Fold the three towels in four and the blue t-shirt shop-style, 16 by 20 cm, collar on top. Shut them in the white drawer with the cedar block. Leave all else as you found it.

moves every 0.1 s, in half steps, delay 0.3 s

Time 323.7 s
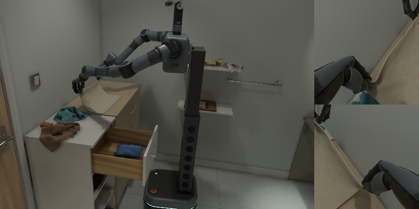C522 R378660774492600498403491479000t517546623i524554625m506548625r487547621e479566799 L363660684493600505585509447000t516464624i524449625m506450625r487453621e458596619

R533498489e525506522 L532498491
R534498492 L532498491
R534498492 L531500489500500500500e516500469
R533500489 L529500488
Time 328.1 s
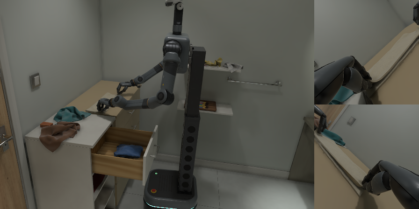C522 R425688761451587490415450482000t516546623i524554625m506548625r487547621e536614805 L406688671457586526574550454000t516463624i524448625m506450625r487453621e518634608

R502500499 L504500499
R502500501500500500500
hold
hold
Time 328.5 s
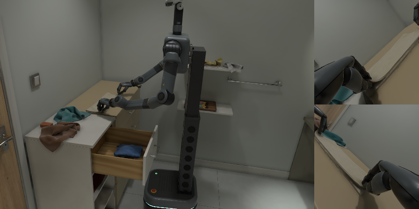C522 R426688761451586489416450481000t516546623i524554625m506548625r487547621e536613806 L407688671457586526574550455000t516463624i524448625m506450625r487453621e519634608

hold
Rt503516493i499487495m500493497 Lt503476491m500508496
R498500499t502508496i499493497m500499498r500505501 Lt502484494i499508497m500502498r500495500
Rt501493500i501506500m500507499r499511501 Lt501498498i500495499m500491499r499490500
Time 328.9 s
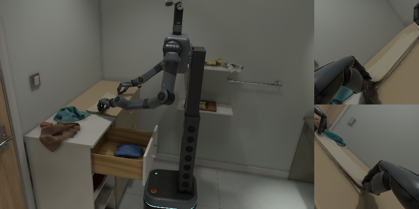C522 R426688761451586489416450481000t516546623i524554625m506548625r487547621e536613806 L407688671457586526574550455000t516463624i524448625m506450625r487453621e519634608

Rt500483501i501510500m500514501r499516501 Lt501509499i501488500m500484500r498480502
Rt501481502i501513500m500515501r499511500 Lt501511500i501487499m500484500r499485500
Rt500483501i501510499m500514501r499509499 Lt501511500i501487499m500490500r499492499
Rt500493500i501507499m500510499 Lt500505500i501494499m500497499r500498499
Rt500499499i500505499m500504499 Lt500501500i500498500
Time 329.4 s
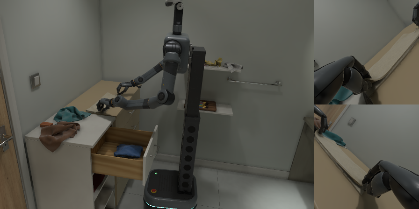C522 R426688761451586489416450481000t516544622i524556625m506552624r487555621e536613806 L407688671457586526574550455001t516463623i524446625m506445625r487446621e519634608

Rt500501500i500499500m500500499 Lr500499500
Rt500503500i500501500m500500501r500499500
Rt501510498i500496500m500498500
Rt501517496i499493499m500497499 Li500501500
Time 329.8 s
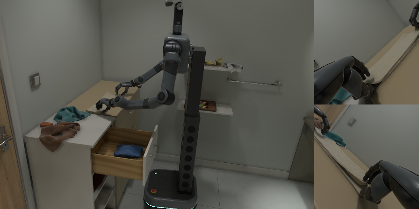C522 R426688760451586489416450481026t517527623i526570624m506569624r486566620e536613806 L407688671457586526574550455024t517474624i525433624m506433624r486434621e519634608

Rt502518494i499491498m500495498r500499501
Rt499492502i500500501m500500501r500502501
Rt499485504r500502500
Rt499483504i500505502
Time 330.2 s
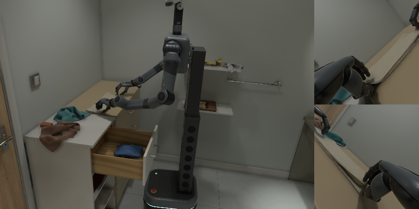C522 R426688760451586489416450481010t518539621i525565624m506566624r486565620e536613806 L407688671457586526574550455024t517473624i525433624m506433624r486433621e519634608

Rt500493501i500501500m500501500
Rt500498500
hold
hold
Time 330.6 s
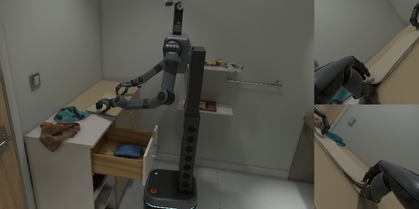C522 R426688761451586489416450481023t517527624i525567625m506566625r486567621e536613806 L407688671457586526574550455024t517473624i525434624m506433624r486433621e519634608

hold
R506500502 L503500497
R511500504 L508500494
R516498503 L513500491
R520498502 L518498489
R522496505 L518498489
R520494504501500498500e523496501 L517496491499502498500
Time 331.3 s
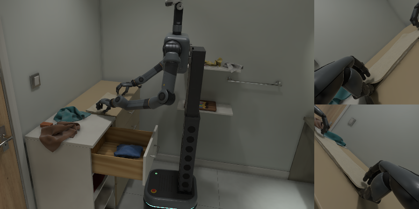C522 R427688761451586489416450482023t517527623i525566625m506567625r486567621e537613806 L408688670457586526574550455024t517473624i525434624m506433624r486433621e520634607

R518494503501500496500 L515494492
R516490503502498492500 L513490491497502495500
R514484502502496492500 L511486491497502495500
R513482500502496492500 L511480493497504495500
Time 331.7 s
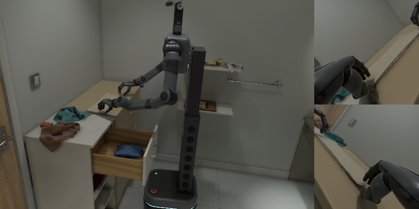C522 R432687762452587489415451481023t517527624i525566625m506567625r486567621e540611807 L412687668458587526574549454024t517473624i525434624m506433624r486433621e523633604

R505478491500496492500e557546451 L510480495497504495500
R507480498500498494500e573570418 L507480496497502497500
R512486510501500496500e554548435 L507484496499502498500
R506496502502498501500 L504504499502500501500 B500500499
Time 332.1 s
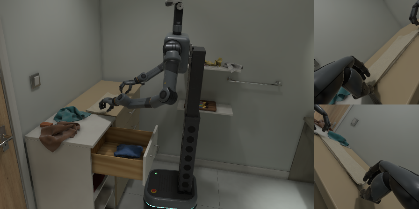C522 R434684762458590490413456478023t517527624i525566625m506567625r486567621e546611806 L415684666462589525574546451024t517473624i525434624m506433624r486433621e522629597

hold
L501504502
hold
R496500499
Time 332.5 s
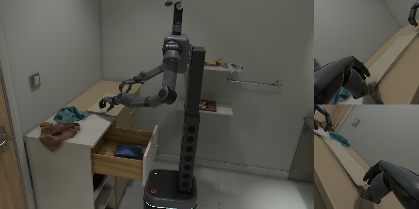C522 R434683761459591490413458477023t517527624i525566625m506567625r486567621e549614803 L415683665463590525575545451023t517473624i525434624m506433624r486433621e521626594

R497496497e507506490 L499498498
R501484498e507494490 L501484496e502486501
R502472501e501474496 L502470499e502472501
R502470501e498468499 L502468501e501468502
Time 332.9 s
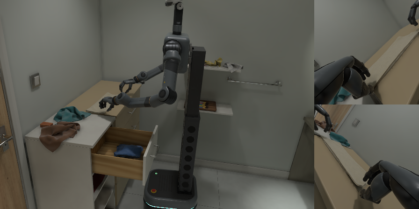C522 R434683762459590490413457477023t517527624i525566625m506567625r486567621e549614803 L415683666463589525575545451023t517473624i525434624m506433624r486433621e521627595

R500480500e500478500 L499480502e499478502
Re500492500 Le499492502
hold
R499500502 L500500500
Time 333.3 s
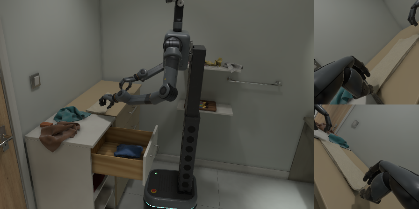C522 R434678762459590490413457476023t517527624i525566625m506567625r486567621e550610802 L415678666463589525574545451023t517473624i525434624m506433624r486433621e521622595

hold
hold
Re514516481 B503500500
B515500500
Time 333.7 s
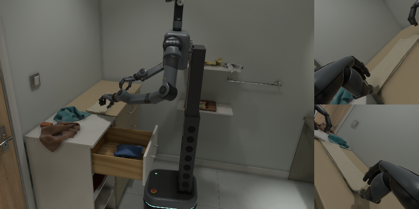C522 R434677762459591490413458477023t517527624i525566625m506567625r486567621e550609802 L415677666463589525575545451023t517473624i525434624m506433624r486433621e521621595

B530500500
R489504501 B539500500
B537500499
B526500499
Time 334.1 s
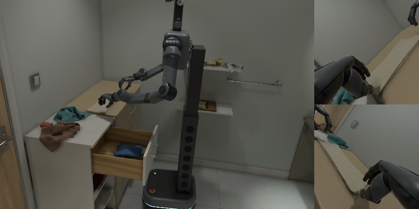C522 R433676762458590490413457477023t517527624i525566625m506567625r486567621e549611800 L414677666462589525574545451023t517473624i525434624m506433624r486433621e519621596

hold
hold
hold
hold
